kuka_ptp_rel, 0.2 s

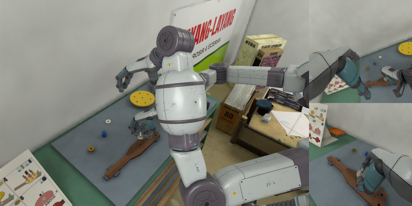R joints 98 18 -81 92 44 -63 81, 781 201 915, -5 37 -93, 100 10 -2, 12, tips 24 35 133, 26 79 136, 8 55 83. L joints 94 36 -24 105 47 -115 31, 759 266 1247, 0 0 -100, -100 0 0, 119, tips 21 14 152, 30 -130 154, 6 -130 154. Torso joints 441. Base. Camera 499 808 1677, 27 -73 -63, -92 -39 7

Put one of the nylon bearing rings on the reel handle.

R: PTP_REL {A1 -0.40, A2 -0.02, A3 -0.09, A4 -0.16, A5 -0.39, A6 0.28, A7 0.00}
R: GRIP(7.7)
